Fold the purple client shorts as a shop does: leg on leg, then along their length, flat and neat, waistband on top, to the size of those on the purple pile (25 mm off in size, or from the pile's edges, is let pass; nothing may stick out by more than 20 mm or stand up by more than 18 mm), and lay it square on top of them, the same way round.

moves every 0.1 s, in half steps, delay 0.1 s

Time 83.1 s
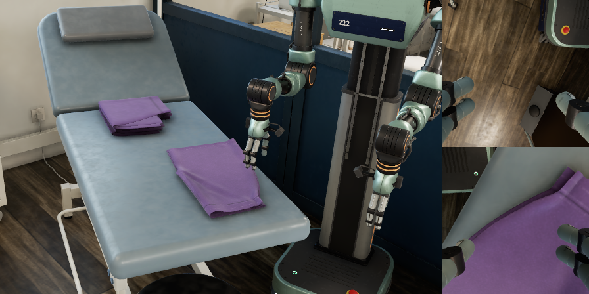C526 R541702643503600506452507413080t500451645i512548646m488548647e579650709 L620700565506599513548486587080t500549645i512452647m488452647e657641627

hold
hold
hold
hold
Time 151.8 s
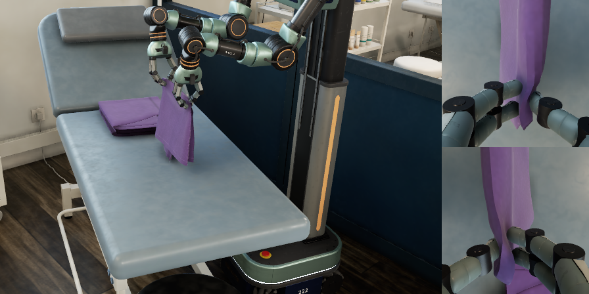C526 R458668726514596478410503457004t500481644i512500646m488502646e521626775 L482669676492597525591496541003t500518644i512499646m488498645e559626693

B455455501
B461461500
B467467500
B476475500
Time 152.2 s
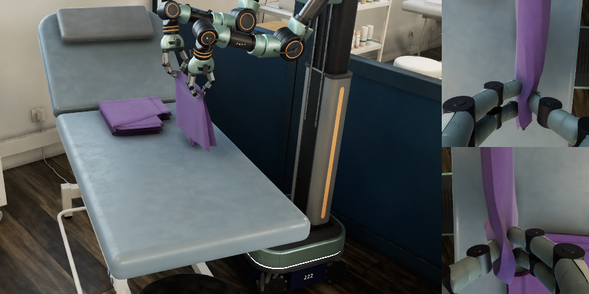C526 R467668751514596478410503457004t500481644i512500646m488502646e529626799 L491668701492597525591496542003t500518644i512499646m488498645e567625716

B486486500
B495493500
R498498492 B499491500
B501479500
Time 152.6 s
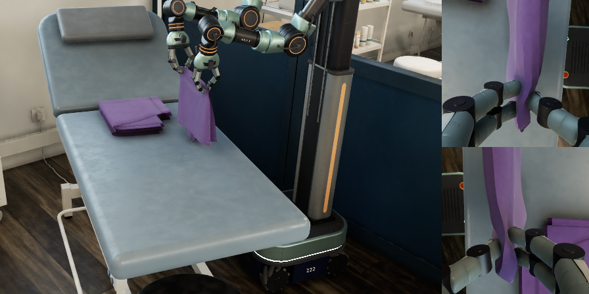C526 R470668761514596477410503457004t500481644i512500646m488502646e532625809 L494668711492597525591497542003t500518644i512499646m488498645e570625726

B500464500
B500451500
B499442500
B500436500
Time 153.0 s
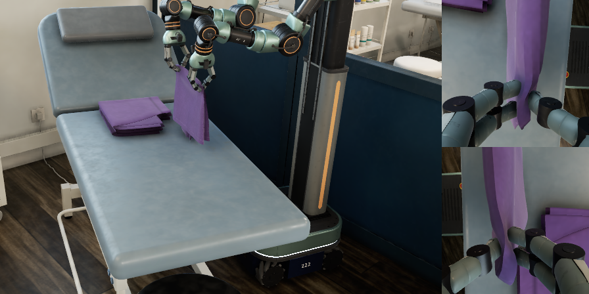C526 R465668770514597478410503457004t500481644i512500646m488502646e527626820 L489669719492596526591496542003t500518644i512499646m488498645e565625737

B500432500
B500433500
B500434500
B500440500
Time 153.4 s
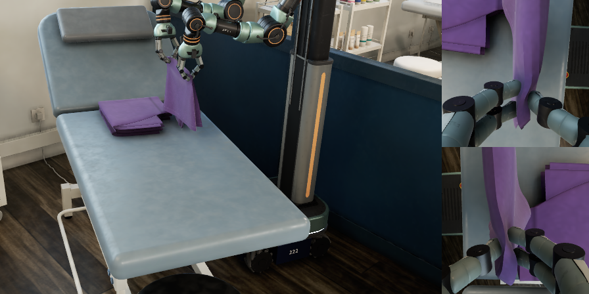C526 R453669796514596478410503457004t500481644i512500646m488502646e515626844 L477669746493597525591496542003t500518644i512499646m488498645e554625762

B500447500
B500456500
B500469500
B500482500
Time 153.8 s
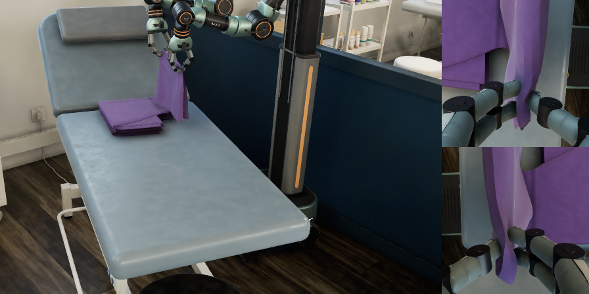C526 R444669817514596477410503457004t500481644i512500646m488502646e506626864 L467668767493597525591496542003t500518644i512499646m488498645e544625782

hold
hold
hold
hold
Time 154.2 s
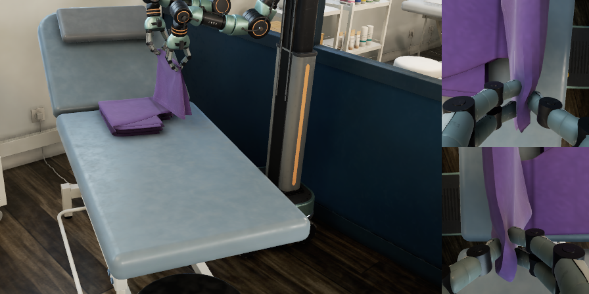C526 R442669820514596478410503457004t500481644i512500646m488502646e504626868 L465669770492597525591496542003t500518644i512499646m488498645e542626786

hold
hold
hold
hold
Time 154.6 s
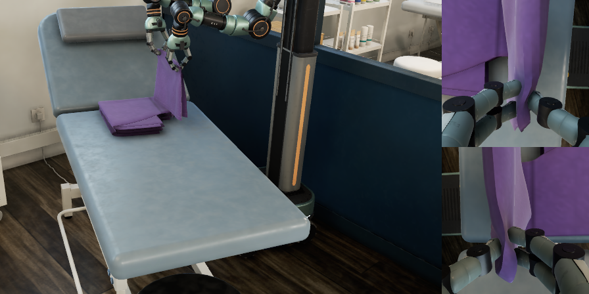C526 R442668820514596478410503457004t500481644i512500646m488502646e504626868 L465669770492597525591496542003t500518644i512499646m488498645e542625786

hold
R504498500 L504498500
hold
hold
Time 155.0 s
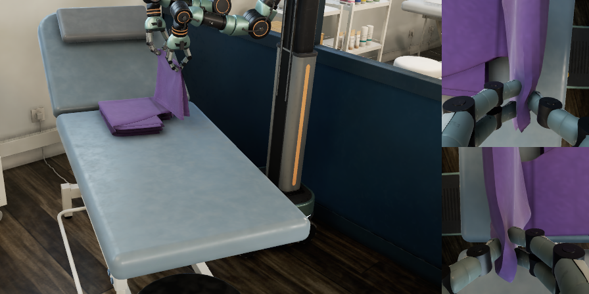C526 R442668820514596478410503457004t500481644i512500646m488502646e504626868 L465669770492597525591496542003t500518644i512499646m488498645e542625786

hold
hold
hold
hold
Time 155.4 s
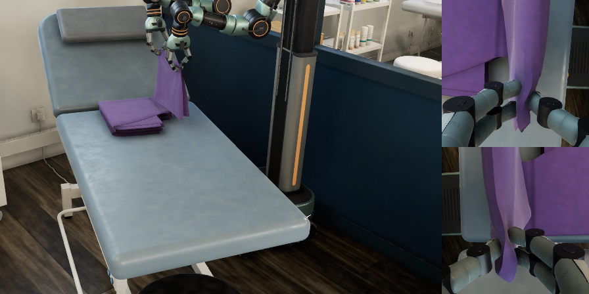C526 R442669820514596478410503457004t500481644i512500646m488502646e504626868 L465669770492597525591496542003t500518644i512499646m488498645e542626786

hold
hold
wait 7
B503500500
B512500500
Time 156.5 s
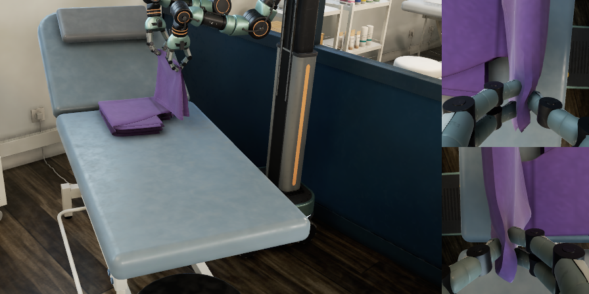C526 R442669820514596478410503457004t500481644i512500646m488502646e504626868 L465669770492597525591496542003t500518644i512499646m488498645e542626786

B526500500
R494500498 B535500500
B535500500
B523500500
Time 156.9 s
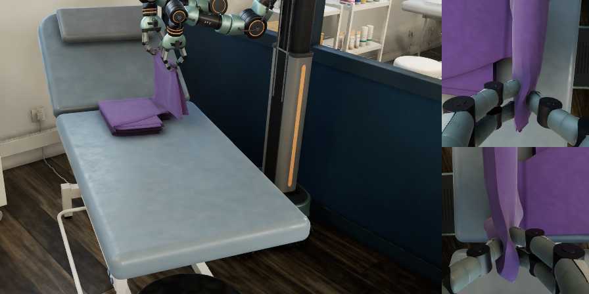C526 R435668817514597478410503457004t500481644i512500646m488502646e496625865 L459668767492597525591497542003t500518644i512499646m488498645e534625782

hold
hold
hold
hold
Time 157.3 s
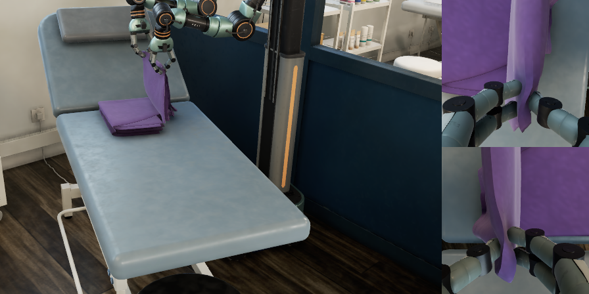C526 R428669813515596478410504457004t500481644i512500646m488502646e491626862 L451669763493597525591496542003t500518644i512499646m488498645e530626780

hold
hold
L492502496
hold
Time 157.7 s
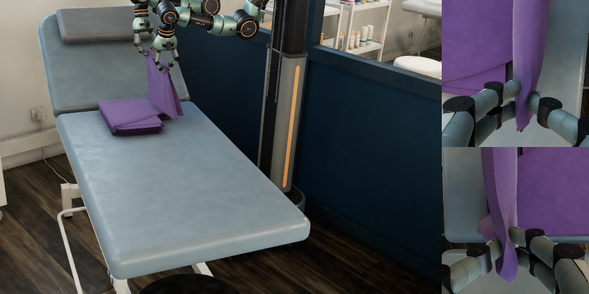C526 R429669814514596478410503457004t500481644i512500646m488502646e491625862 L453669764493597525591496542003t500518644i512499646m488498645e529625780

hold
hold
hold
hold
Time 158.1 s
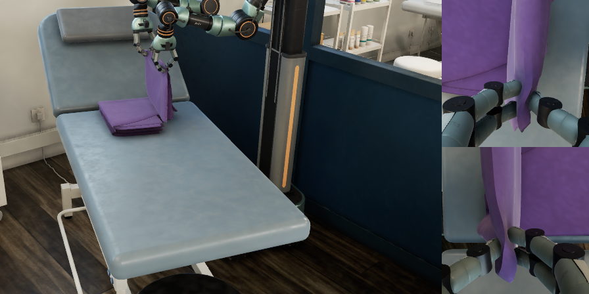C526 R429668814514596478410503457004t500481644i512500646m488502646e491626862 L453668764492597525591497542003t500518644i512499646m488498645e530626780

hold
R500498500 L500498500
hold
hold
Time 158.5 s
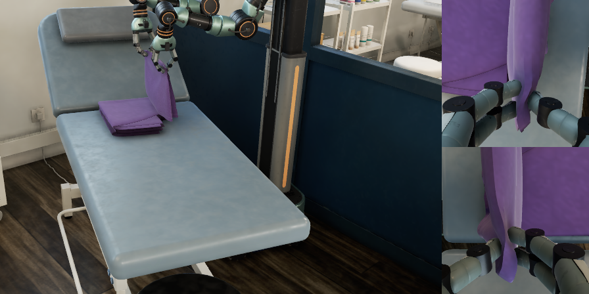C526 R429669814514596478410503457004t500481644i512500646m488502646e491626862 L452669764493597525591496542003t500518644i512499646m488498645e529625780

hold
hold
hold
hold
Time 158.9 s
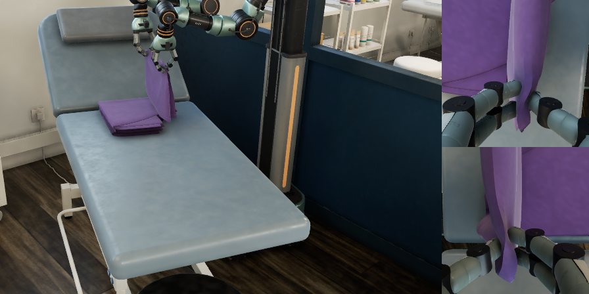C526 R429669814514596478410503457004t500481644i512500646m488502646e491626862 L453669764492597525591496542002t500518644i512499646m488498645e529625780

hold
hold
hold
hold
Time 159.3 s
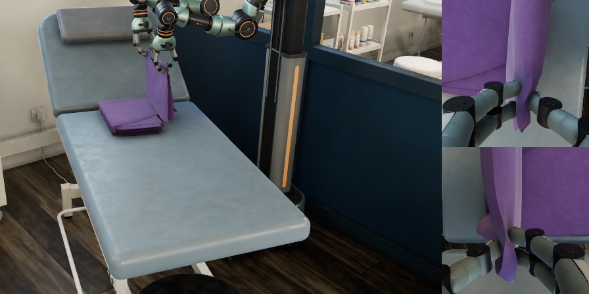C526 R429669814514596478410503457004t500481644i512500646m488502646e491626862 L452669764492597525591496542002t500518644i512499646m488498645e529625780

hold
hold
hold
hold
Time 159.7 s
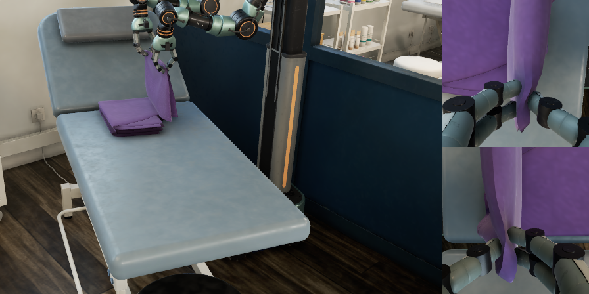C526 R429669814514596478410503457004t500481644i512500646m488502646e491626862 L452669764492597525591496542002t500518644i512499646m488498645e529625780

hold
hold
hold
hold
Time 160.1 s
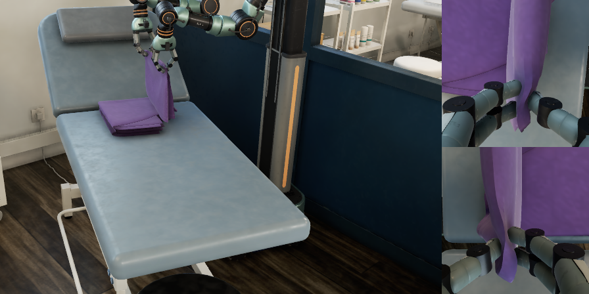C526 R429669814514596478410503457004t500481644i512500646m488502646e491626862 L452669764492597525591496542002t500518644i512499646m488498645e529625780

hold
hold
hold
hold
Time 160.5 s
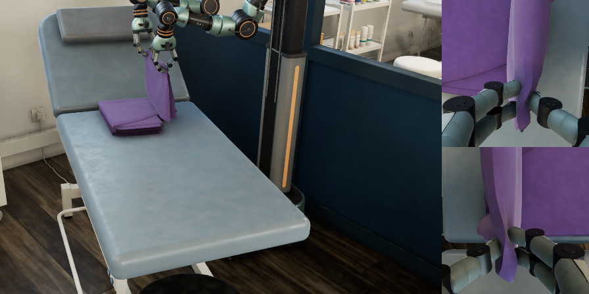C526 R429669814514596478410503457004t500481644i512500646m488502646e491626862 L452669764492597525591496542002t500518644i512499646m488498645e529625780

hold
hold
hold
hold
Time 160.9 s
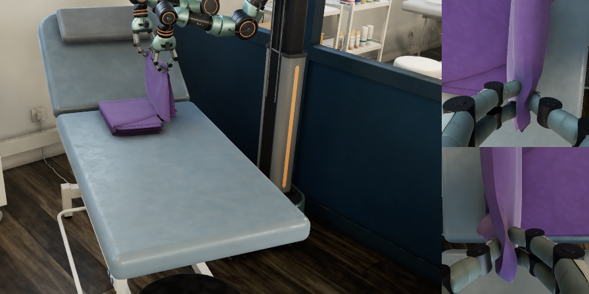C526 R429669814514596478410503457004t500481644i512500646m488502646e491626862 L452669764492597525591496542002t500518644i512499646m488498645e529625780

R492498500 L494498496
R484498496 L484498494500500502500
R478498493 L478498491
R480498494500502502500 L480498490
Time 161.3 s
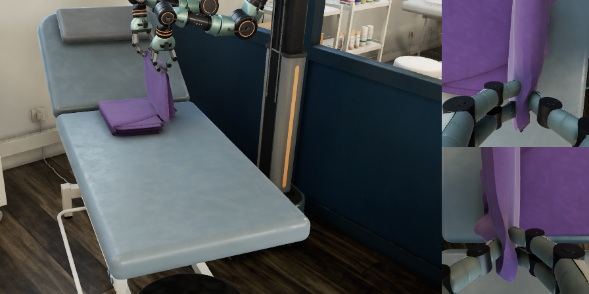C526 R427669813514596478410503457004t500481644i512500646m488502646e489625862 L451669763492596525591497542003t500518644i512499646m488498645e528625779

R482498494 L484498490498500502500
R484498494 L486498492
R486500494 L488500494
R488502494 L488502494
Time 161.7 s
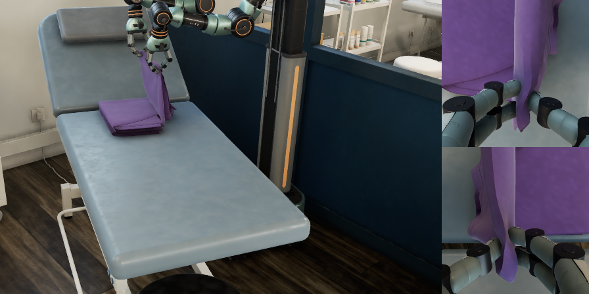C526 R423669811513597478410503457004t500481644i512500646m488502646e486623861 L447669761491597524591498542003t500518644i512499646m488498645e525623777

R488506496 L488506492
R488508496498500502500 L490510494
R490510496 L490510494
R490512496 L490512496
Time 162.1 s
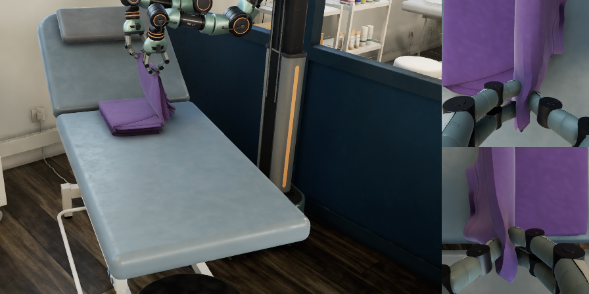C526 R420671810513597477410502457004t500481644i512500646m488502646e483621861 L444671760491597524591498542003t500518644i512499646m488498645e523621775

R490514498 L490514496498498502500
R488516496500500502500 L490516494
R488518496 L488516494
R488520496498500502500 L488520494500500504500
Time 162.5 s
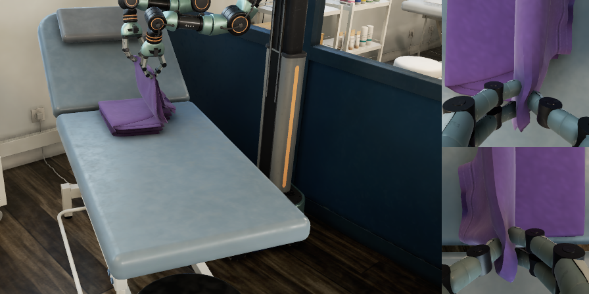C526 R418674809512597477410501457004t500481644i512500646m488502646e481620861 L441674759490597524591499542003t500518644i512499646m488498645e521620774

R490522496498500502500 L490522494
R490524496 L492524494
R488524494500500502500 L490522494
R488524496 L488524494
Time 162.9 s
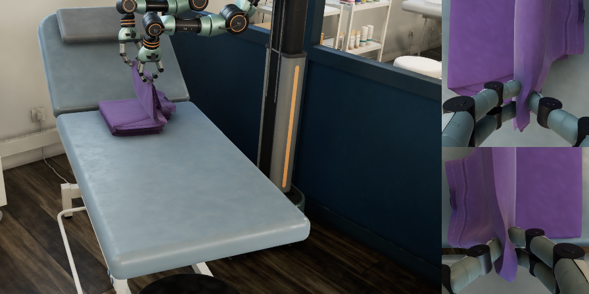C526 R415679808511596476410500457004t500481644i512500646m488502646e478619860 L438679757489596524591500542002t500518644i512499646m488498645e520619772

R488526496 L488526494
R488526496 L488526494
R488526496 L490528494
R490524496 L490526494
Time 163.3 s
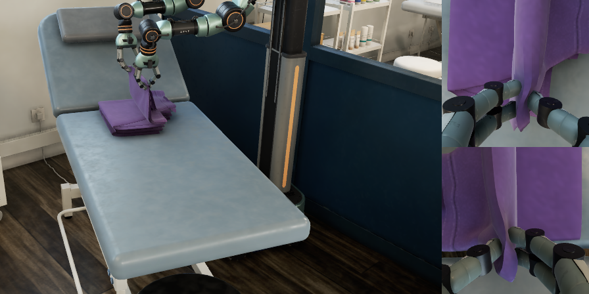C526 R412685806511597476410500457004t500481644i512500646m488502646e474616859 L435685756489597524591500542002t500518644i512499646m488498645e516616769

R494516498 L496516496
L500504500
hold
hold
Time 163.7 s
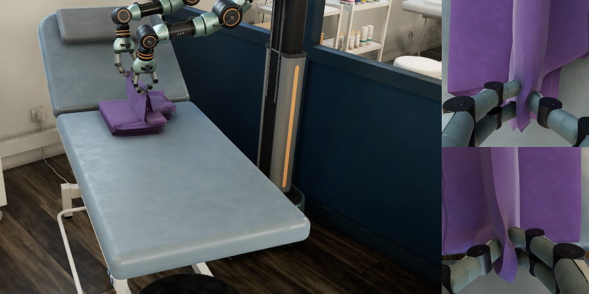C526 R410689805511597476409500457004t500481644i512500646m488502646e471613858 L434689755489596524591500543002t500518644i512499646m488498645e513613767

hold
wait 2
L502496500
hold
Re498506498 Le498506500
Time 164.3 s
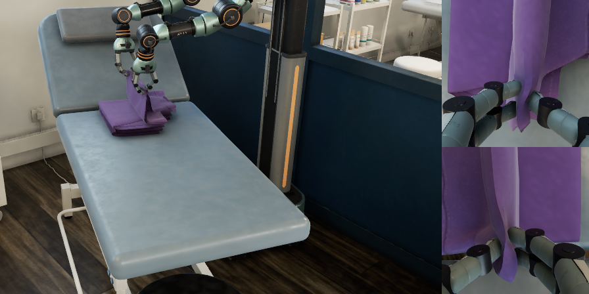C526 R410689805511597476409500457004t500481644i512500646m488502646e471613858 L434689755489596524591500542002t500518644i512499646m488498645e513613767

Re500518500 L504496500e500518502
Re502526500 L504496500e502528502
Re502530500 L502494500e500530502
Re502534498 Le500534504
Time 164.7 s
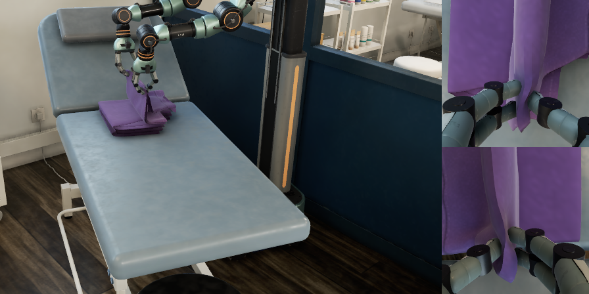C526 R410689805511597476410500457004t500481644i512500646m488502646e472617859 L434689755489597524591500542002t500518644i512499646m488498645e514616768

Re502538498 Le500540504
Re500540498 Le500540502
Re500540498 Le498542502
R502494500e498540496 Le496542502
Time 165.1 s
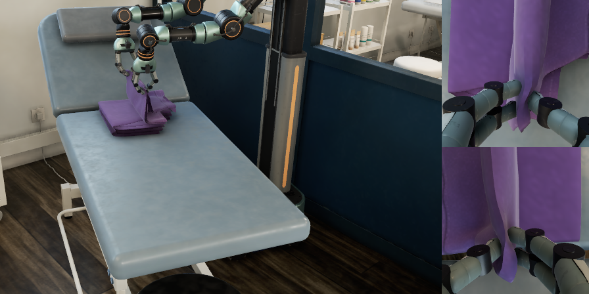C526 R410689805511597476409500458004t500481644i512500646m488502646e473625859 L434689755489597524590500543002t500518644i512499646m488498645e515625769

Re496540496 Le496540500
Re496540496 Le494540500
Re494538496 Le494538500
R502498502e494534496 Le492534500
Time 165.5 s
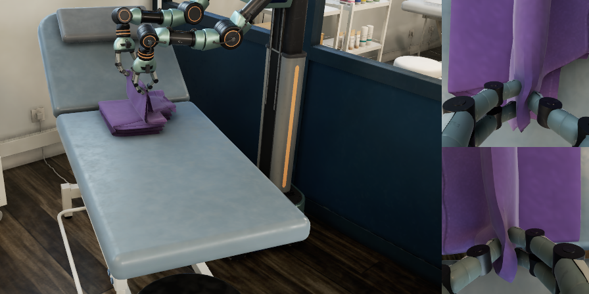C526 R410689805511597476409500457004t500481644i512500646m488502646e474634858 L434689755489597524591500543002t500518644i512499646m488498645e515634770

Re494530496 Le492530500
Re494524496 L502498500e492524498
Re492518496 Le494520498
Re494514498 Le494514498
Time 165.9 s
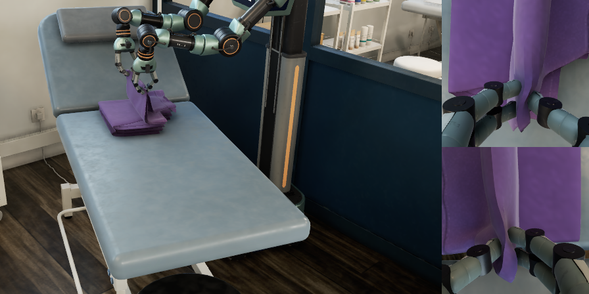C526 R410689805511597476409500457004t500481644i512500646m488502646e474641858 L434689755489597524591500542002t500518644i512499646m488498645e515641770

R502498500
hold
hold
R502500502
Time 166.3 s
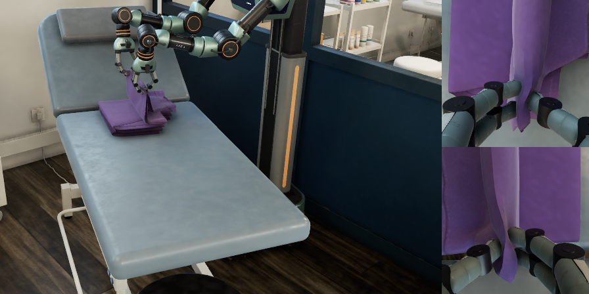C526 R410689805511597476410500457004t500481644i512500646m488502646e473644857 L434689755489597524591500542002t500518644i512499646m488498645e514643770

hold
hold
R494502498 L496502496498500500500
R486504496500502500500 L488506492
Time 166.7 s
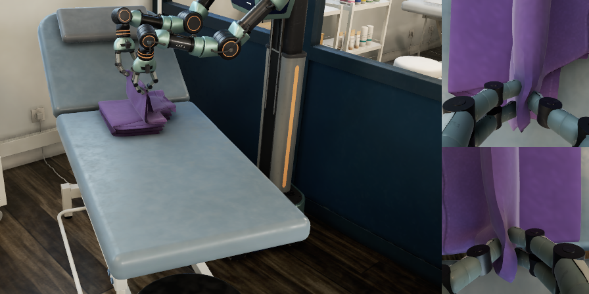C526 R410689805511597476410500457004t500481644i512500646m488502646e473644857 L434689755489596524591500542002t500518644i512499646m488498645e514643770

R482506494 L484508490
R480508494 L482508490
R482510494 L482508490
R480508492 L482508490
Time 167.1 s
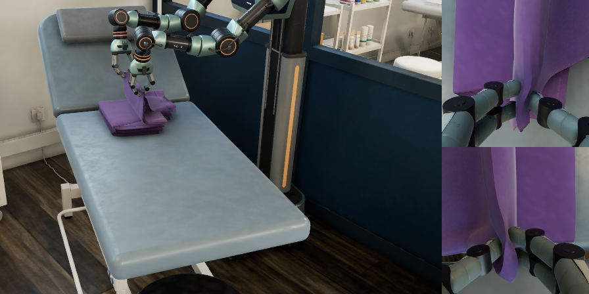C526 R407691804511597476409500458004t500481644i512500646m488502646e470641857 L430691754489597523591500542002t500518644i512499646m488498645e511641768

R482508492 L482510490
R484508494 L484508492
R490506498 L490504494
hold
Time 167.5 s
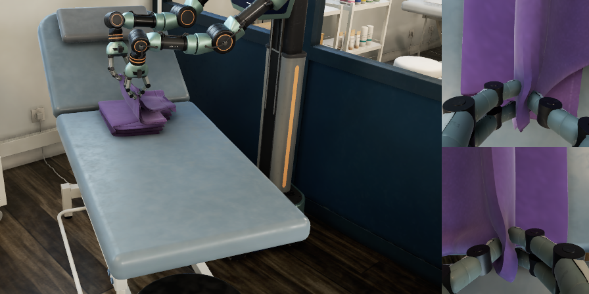C526 R403693802511597476409500458004t500481644i512500646m488502646e466636855 L426693752489597523591500543002t500518644i512499646m488498645e508636766

hold
hold
R502496502
R502496502 L506498500 B501500500
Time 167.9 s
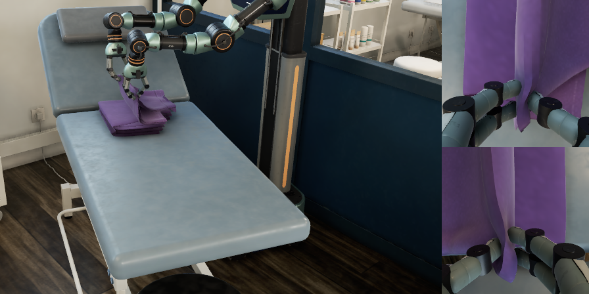C526 R402694802511597476409500458004t500481644i512500646m488502646e465636855 L425694751489597523590500543003t500518644i512499646m488498645e507635765

R506496504 L508498502 B502500500
R510498506 L512498504 B504500500
R514498508 L514496506 B506500500
R518498508 L518498506 B509500500
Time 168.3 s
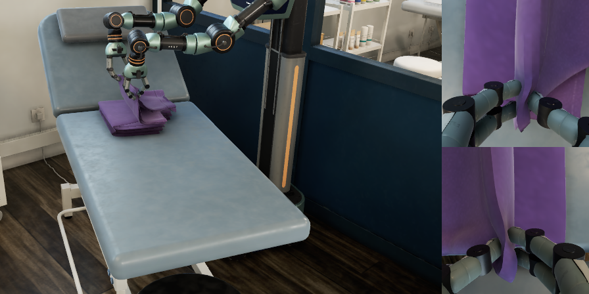C526 R402693802511597476409500458004t500481644i512500646m488502646e465636855 L426694751489597523590500543003t500518644i512499646m488498645e508636765

R522498511 L520498508 B511500500
R524498511 L524498509 B512500500
R526498513 L528498511 B513500500
R530496515 L532496513 B514500500
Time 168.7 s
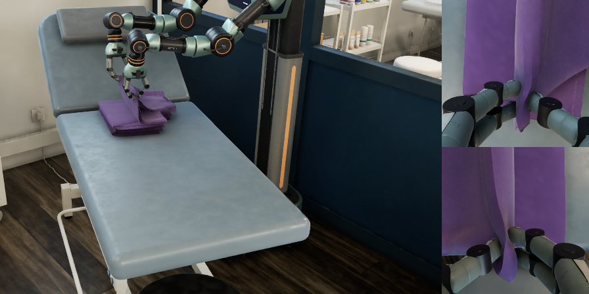C526 R402694802511597476409500458004t500481644i512500646m488502646e466641855 L425694751489597523590501543002t500518644i512499646m488498645e507640766

R532496517 L534496515 B516500500
R534498515 L534498513 B517500500
R532498515 L534500513 B517499500
R532500515 L534498513 B517499500
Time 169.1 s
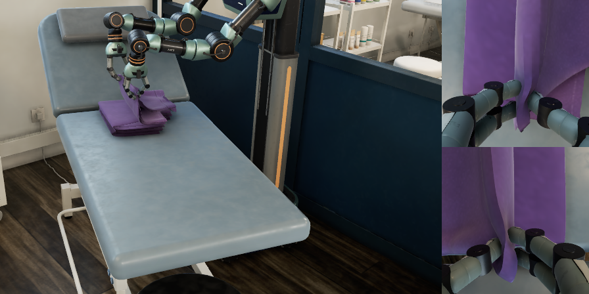C526 R402693802510597476409499458004t500481644i512500646m488502646e466646854 L426693751488597523590501543002t500518644i512499646m488498645e506646767

R534498517 L536496515 B517500500
R534496517 L534496515 B517500500
R532496515 L532498513 B516500500
R530498515 L530498513 B515500500
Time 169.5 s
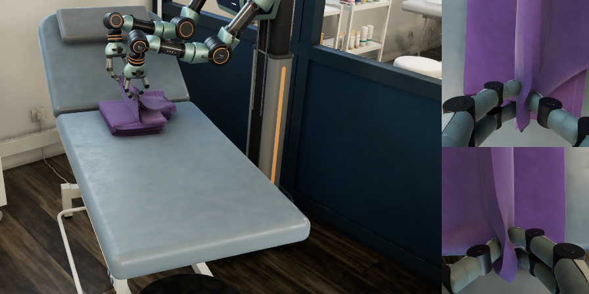C526 R402693802511597476409500458004t500481644i512500646m488502646e466650852 L425694751489597523590501543002t500518644i512499646m488498645e505650767

R526500515 L528498513 B513500500
R524498511 L526496511 B512500500
R522496511 L524496509 B510500500
R518496508 L520496506 B509500500
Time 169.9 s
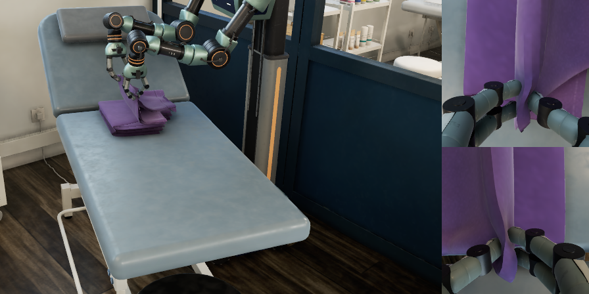C526 R402694802511597476409500458004t500481644i512500646m488502646e466653851 L425694751489597523590501543002t500518644i512499646m488498645e504653768

R512498506 L514498504 B506500500
R510496506 L510498504 B505500500
L506498502
hold
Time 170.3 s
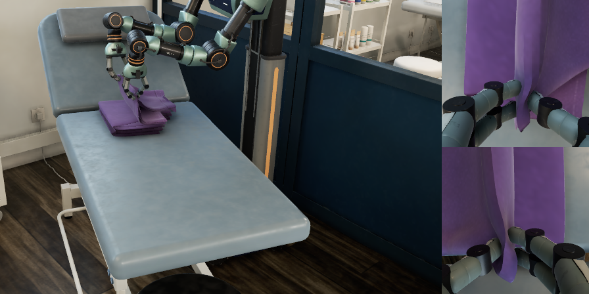C526 R402693801511597476409500458004t500481644i512500646m488502646e465654850 L425694751489597523590500543002t500518644i512499646m488498645e504654769

hold
R500498500 L502498500
R492502496 L494500498
R484506494 L486504494
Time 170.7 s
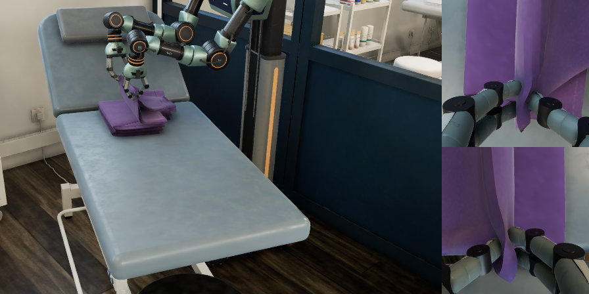C526 R402693802511597476409500458004t500481644i512500646m488502646e465654850 L425694751489597523591500543002t500518644i512499646m488498645e503654768

R480508492 L482508492502500500500
R480508492 L482510490
R484510494 L484510492
R486510494 L486508492
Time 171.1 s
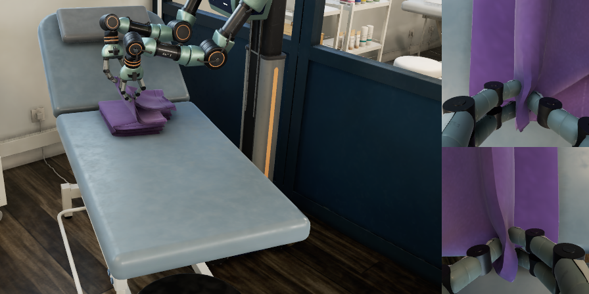C526 R398695800511597476409500458004t500481644i512500646m488502646e462652850 L422696750489596524591500543002t500518644i512499646m488498645e501652766

R486512494 L488512494
R486514494 L486514492
R486516496 L486516494
R488520496 L488518494
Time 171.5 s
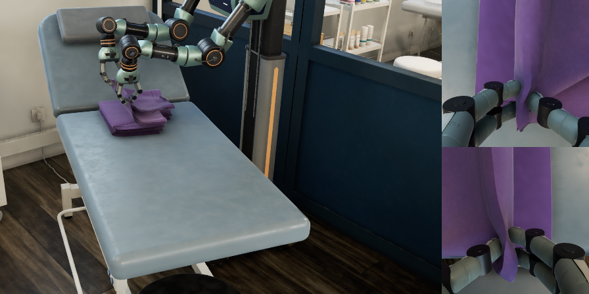C526 R395698798511597476409500458004t500481644i512500646m488502646e459651849 L419698748489596524591500543002t500518644i512499646m488498645e499651764

R490518496 L490520496
R490518496 L490518494
R490518496 L492518494
R492520498 L494520496
